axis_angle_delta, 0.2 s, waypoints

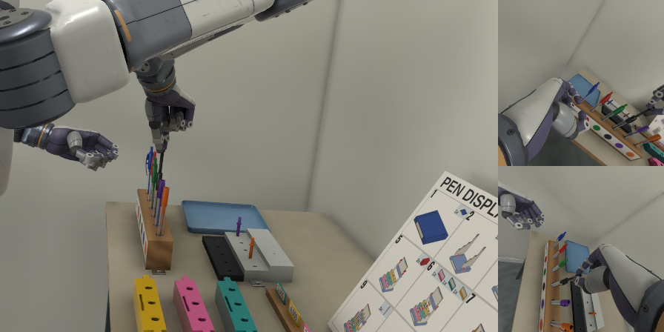R 524 79 980, 11 1 -99, 88 47 10, 0, tips 16 38 124, 16 55 125, 7 44 68, -10 41 61, -22 40 55. L 537 262 900, 12 -93 -34, -99 -13 0, 7, tips 18 -31 106, 18 -63 108, 6 -44 74, -10 -41 66, -22 -39 60. Camera -258 -826 1245, 73 64 -23, 68 -73 13

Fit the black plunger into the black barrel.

right position: 0.1 0.1 -0.6; rotation: -0.70 0.72 0.01 0.2; thumb: 0.0 0.3 -0.1; index: 0.0 -0.2 -0.1; middle: 0.0 0.0 0.0; ring: 0.0 0.0 0.0; little: 0.1 0.0 0.1
left position: 0.0 0.0 0.0; gripper: 0.7; thumb: 0.0 0.0 0.1; index: 0.0 0.0 0.0; middle: 0.0 0.0 0.0; ring: 0.0 0.0 0.0; little: 0.0 0.0 0.0
